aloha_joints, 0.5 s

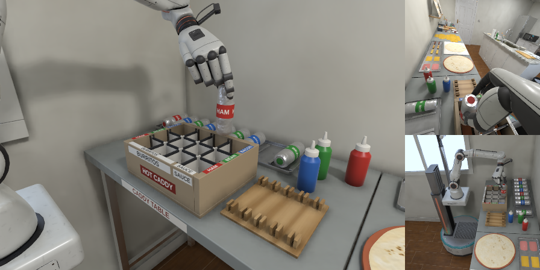R joints -4 14 87 -75 107 105, 621 -131 1145, 31 -19 -93, -54 -84 -1, 26, tips 21 35 176, 21 100 178, 9 64 89, -15 61 80, -31 60 72. Torso joints 502. Base. Camera 96 -541 1263, 67 64 -36, 69 -73 -1
[-0.075, 0.251, 1.520, -1.306, 1.871, 1.835, 0.19, 0.021, 0.035, 0.176, 0.021, 0.100, 0.178, 0.009, 0.064, 0.089, -0.015, 0.061, 0.080, -0.031, 0.060, 0.072, 0.502, 0.000, 0.000, 0.000]

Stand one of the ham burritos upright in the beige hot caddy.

[-0.150, 0.027, 1.798, -1.355, 2.088, 2.007, 0.08, 0.022, 0.047, 0.174, 0.023, 0.088, 0.176, 0.009, 0.064, 0.089, -0.015, 0.062, 0.079, -0.031, 0.059, 0.072, 0.502, 0.000, 0.000, 0.000]
